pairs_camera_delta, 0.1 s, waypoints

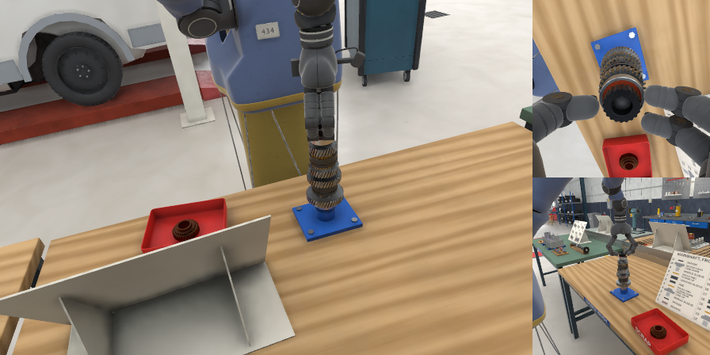R 115 -100 764, 13 81 58, -12 59 -80, 41, tips 0 -33 159, 15 31 160, -15 31 160. Base. Camera 631, -13 -80 -58

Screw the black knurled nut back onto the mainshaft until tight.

position x=+1 y=+0 z=+0 rotation rx=+0.0 ry=+0.2 rz=+0.1 grip=-2 thumb thumb_x=+0 thumb_y=+3 thumb_z=+0 index index_x=+0 index_y=-2 index_z=+0 middle middle_x=+0 middle_y=-2 middle_z=+0 | base forward=+0 left=+0 turn_left=+0.0
